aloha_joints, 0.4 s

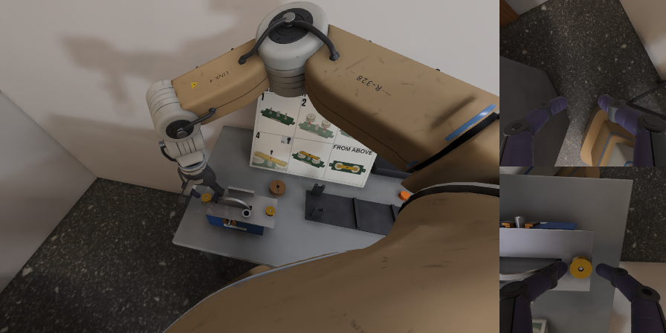R joints 98 -5 -114 81 -67 10 128, 380 -50 941, 1 0 -100, 65 76 0, 33, tips 0 -26 146, 0 23 146. L joints 119 70 -119 131 -79 -15 -98, 350 432 1020, 32 14 -94, 41 -91 0, 36, tips 0 27 146, 0 -26 146. Torso joints 578. Base. Head -29 53. Camera 83 -33 1440, 53 -29 -80, -48 -88 0
[2.076, 1.230, -2.082, 2.280, -1.387, -0.258, -1.705, 0.29, 0.000, 0.027, 0.146, 0.000, -0.026, 0.146, 1.707, -0.080, -1.981, 1.421, -1.170, 0.178, 2.227, 0.26, 0.000, -0.026, 0.146, 0.000, 0.023, 0.146, 0.578, 0.000, 0.000, 0.000, -0.499, 0.920]

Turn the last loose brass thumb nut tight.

[2.075, 1.230, -2.083, 2.280, -1.387, -0.259, -1.704, 0.29, 0.000, 0.027, 0.146, 0.000, -0.026, 0.146, 1.805, -0.119, -2.142, 1.466, -0.991, 0.278, 1.334, 0.29, 0.000, -0.026, 0.146, 0.000, 0.026, 0.147, 0.578, 0.000, 0.000, 0.000, -0.499, 0.920]
